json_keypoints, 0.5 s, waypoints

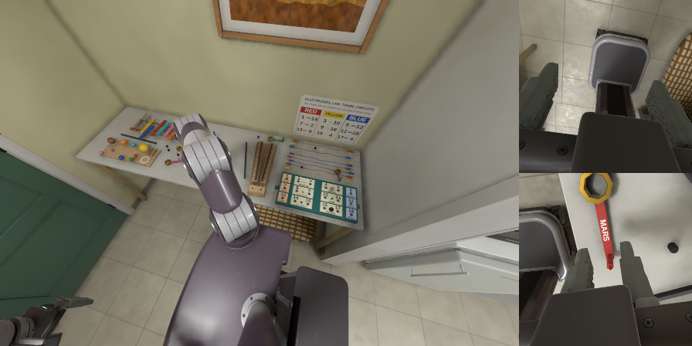R 347 -478 95, 0 0 -100, 8 -100 0, 31. L 423 159 312, 0 0 -100, 0 -100 0, 94. Base. Head -75 58. Camera -40 -68 923, 14 -51 -85, -97 -26 0
{"right": {"points": [346.2, -478.7, 215.3, 344.6, -452.9, 95.4, 348.4, -503.5, 95.2]}, "left": {"points": [423.3, 159.1, 432.2, 423.0, 102.3, 312.2, 423.1, 216.3, 312.3]}, "base": [0.0, 0.0, 0.000], "head": [-1.308, 1.011]}

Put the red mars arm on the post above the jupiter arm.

{"right": {"points": [338.8, -477.0, 132.1, 337.7, -454.5, 12.0, 340.7, -500.2, 12.2]}, "left": {"points": [423.6, 158.5, 432.2, 423.3, 101.8, 312.1, 423.3, 215.8, 312.3]}, "base": [0.0, -0.2, 0.000]}
